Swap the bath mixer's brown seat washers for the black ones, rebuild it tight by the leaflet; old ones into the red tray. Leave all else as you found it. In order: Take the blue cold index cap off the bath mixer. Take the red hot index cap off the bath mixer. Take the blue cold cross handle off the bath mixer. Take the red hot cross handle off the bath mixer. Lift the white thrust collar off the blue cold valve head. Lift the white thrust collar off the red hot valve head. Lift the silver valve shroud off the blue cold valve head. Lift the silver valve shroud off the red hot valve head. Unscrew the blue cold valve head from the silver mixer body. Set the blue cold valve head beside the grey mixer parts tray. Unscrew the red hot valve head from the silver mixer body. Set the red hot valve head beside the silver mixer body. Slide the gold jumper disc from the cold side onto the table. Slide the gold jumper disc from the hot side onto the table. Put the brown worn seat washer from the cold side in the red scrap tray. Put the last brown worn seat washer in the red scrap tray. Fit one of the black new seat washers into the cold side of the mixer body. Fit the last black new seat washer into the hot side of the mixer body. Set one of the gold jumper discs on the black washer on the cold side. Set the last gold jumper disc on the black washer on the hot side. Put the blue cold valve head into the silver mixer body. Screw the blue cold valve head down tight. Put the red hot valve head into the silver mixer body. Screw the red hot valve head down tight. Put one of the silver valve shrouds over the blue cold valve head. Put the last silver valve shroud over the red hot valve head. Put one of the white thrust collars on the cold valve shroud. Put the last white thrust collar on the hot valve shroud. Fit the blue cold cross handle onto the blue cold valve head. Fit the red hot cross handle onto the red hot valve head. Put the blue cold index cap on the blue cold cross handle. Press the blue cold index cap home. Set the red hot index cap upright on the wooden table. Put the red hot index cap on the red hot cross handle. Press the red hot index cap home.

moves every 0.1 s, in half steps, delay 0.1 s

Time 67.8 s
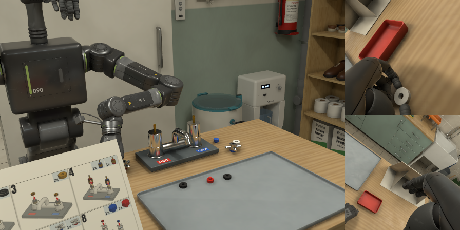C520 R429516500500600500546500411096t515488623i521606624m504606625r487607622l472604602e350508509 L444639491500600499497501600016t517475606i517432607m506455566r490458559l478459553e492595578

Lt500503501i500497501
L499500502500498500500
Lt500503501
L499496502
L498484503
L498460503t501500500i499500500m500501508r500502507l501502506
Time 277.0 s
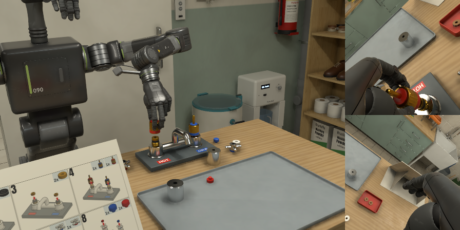C520 R429516500500600500546500411096t515488623i521606624m504606625r487607622l472604602e350507509 L481606518500600500460500592026t515474624i524433625m505433625r490457556l478458551e503552613

L496534502
L497528501501500498500
L497522501
L497514501
L497508501
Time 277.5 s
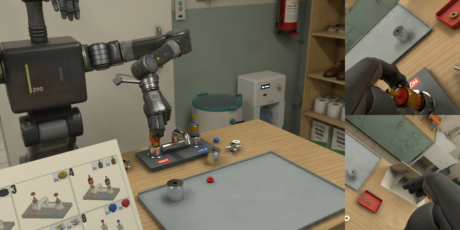C520 R429516500500600500546500411096t515488623i521606624m504606625r487607622l472604602e350507508 L480614519500600500460500592026t515474624i524433625m505433625r490457556l478458551e504554612

hold
hold
L495498504500534500500
L495498504500568500500t503471489i498515496m501515494
L495496504500582500500
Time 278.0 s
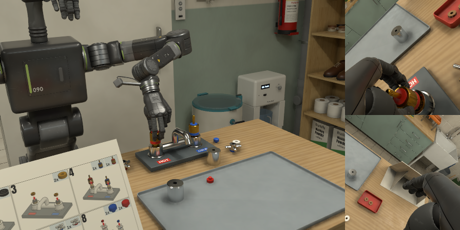C520 R429516499500600500546500411096t515488623i521606624m504606625r487607622l472604602e350507508 L481615518501600500468500595026t515473624i524433625m505433625r490457556l478458551e504555613

L496496502502582501500
L494496501502580501500
L494496501499580502500
L494496501499584502500e502526475
L494496501500588500500
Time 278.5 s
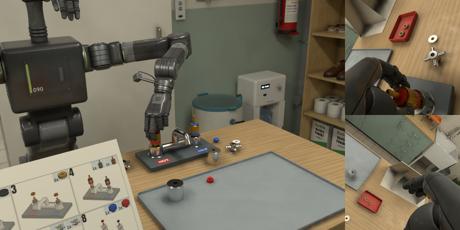C520 R429516500500600500546500411096t515488623i521606624m504606625r487607622l472604602e349507508 L481615518501600500537500593026t514473624i524433625m506432625r490457556l478458551e504557616

L493498503502594501500
L493496503500600500500
L494496501500602500500
L494498501501578498500t502484496i499507498m500508497
Lt500499500i500499500m500499500
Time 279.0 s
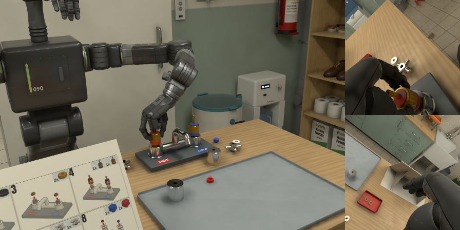C520 R429516499500600500546500411096t515488623i521606624m504606625r487607622l472604602e349506508 L481615518500600499594500534026t514474624i524434625m506433625r490457556l478458551e504563600

L495498504501484498500t499500500i500498500m500498500
L498498503501430498500t500500499i500497500m500497500e510492557
L498498503501400498500t501500499i500497500m500497500
L498496503500396500500i500497500m500497500
L497494501497400501500t501504500i500496500m500496500r500502504l500501503e501486568
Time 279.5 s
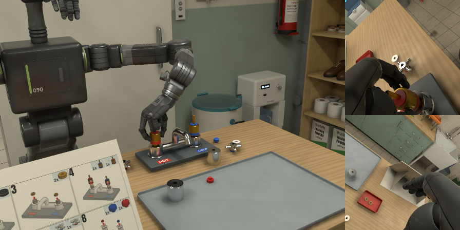C520 R429516500500600500546500411096t515488623i521606624m504606625r487607622l472604602e350507509 L481615519501600501584499555032t513477624i524431625m506430625r490457556l478458551e504562605

L497496501497408501500t501503500m500497500r500501503
L497496498498416499500r500502507l501502506
L497498501500420500500m500501500r500501504l500501503
L497498501500420500500t500500501m500501500r500500504l500500503
L497498501500418500500r500500502l500500502
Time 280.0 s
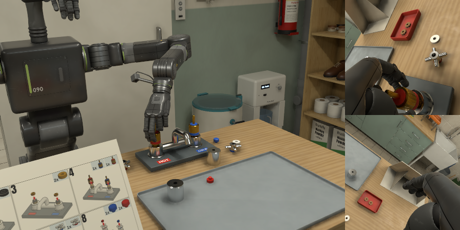C520 R429516500500600500546500411096t515488623i521606624m504606625r487607622l472604602e350507508 L480615519500600501519499598038t515480624i524427625m506426625r490459562l478460556e504559617

L497496501498414499500r500500502
L498496499498408499500r500500502
L498498499500400500500r500500501l501500501
L498498499501392498500r500501501e491482404
L498498499501388498500r500501501
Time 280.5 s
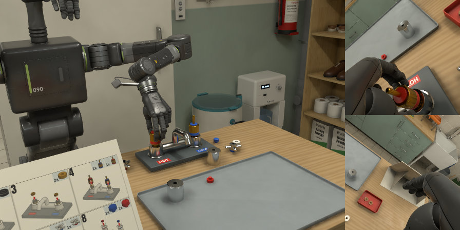C520 R429515500500600500546500411096t515488623i521606624m504606625r487607622l472604602e350507509 L481615519499600500443500582038t515480625i524427625m506427625r490459565l478460558e504558609

L498496499501386498500l500501501
L497496501501384498500e470490392
L496500502503384499500e460466397
Re500498500 L494498501503396499500t500495500i499503500m500504500e456448414
L496496502503436499500t500490500i499509500m500509500e468458450
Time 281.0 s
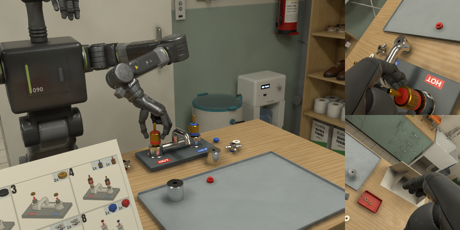C520 R429515500500600500547500411096t515488623i521606624m504606625r487607622l472604602e350507509 L481615518500600499400500496038t515480625i524427625m506427625r490460566l478461560e498554582

L497496501503472499500t500487500i500511500m500512500
Lt501497499i500501500m500501499
L496498502500498500500t502485495i499505498m500504497r500500498l501499498
Lt503473490i498511496m500510494r500500497
Lt503470489i498514496m500512495r500500497l501500497
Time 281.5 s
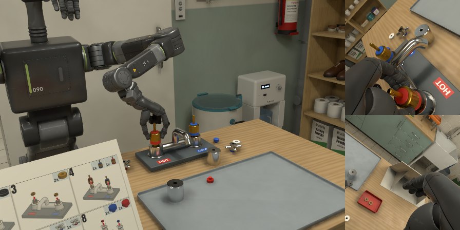C520 R429516500500600500546500411096t515488623i521606624m504606625r487607622l472604602e350507509 L481615518500600500406500467028t515474625i524430626m506432625r490460566l479461559e494548575

L499496502500502500500t503471489i498516495m499514495r500500497l500500498
L499496502500534500500t503479494i498512497m499510497r500500497l500500498e507488522
L499496502500578500500r500500497l500500498
L499496502500606500500r500500497l501499498
L497496501500614500500t502478493l500499498e535504597
